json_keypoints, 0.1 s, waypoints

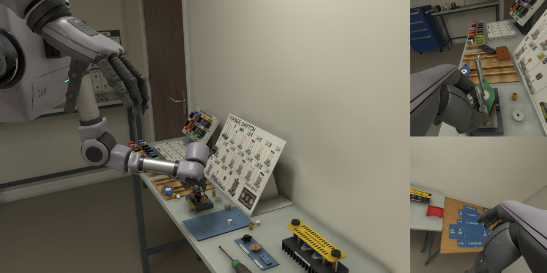R 325 -310 599, 0 0 -100, 100 0 0, 96, tips 15 -12 123, 26 105 124, 5 106 125, -16 106 122, -40 102 103. L 364 420 87, 32 27 -91, 77 -63 8, 2, tips 15 -33 125, 21 -57 126, 5 -44 67, -12 -41 60, -27 -39 55. Base. Camera 554 -887 752, -12 94 -33, 99 11 -4
{"right": {"points": [325.2, -310.3, 718.9, 267.2, -310.4, 598.9, 383.2, -310.3, 598.9], "thumb": [15.0, -12.0, 123.1], "index": [25.9, 105.4, 124.4], "middle": [5.0, 106.3, 125.3], "ring": [-16.1, 106.2, 121.7], "little": [-39.7, 102.0, 103.2]}, "left": {"points": [325.7, 387.1, 196.1, 372.2, 412.5, 87.8, 355.0, 426.5, 86.0], "thumb": [15.4, -32.9, 124.8], "index": [21.3, -56.6, 126.1], "middle": [5.0, -43.6, 67.5], "ring": [-11.5, -41.3, 60.3], "little": [-27.3, -38.6, 54.7]}, "base": [0.0, 0.0, 0.000]}

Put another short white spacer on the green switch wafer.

{"right": {"points": [324.9, -310.5, 719.3, 266.8, -310.5, 599.3, 382.8, -310.5, 599.3]}, "left": {"points": [325.9, 387.3, 196.4, 371.6, 413.2, 88.1, 355.9, 426.0, 86.4], "thumb": [15.4, -33.9, 124.8], "index": [21.3, -55.6, 126.1], "middle": [5.0, -43.6, 67.6], "ring": [-11.5, -41.2, 59.8], "little": [-27.1, -38.7, 54.6]}, "base": [0.2, 0.1, 0.000]}
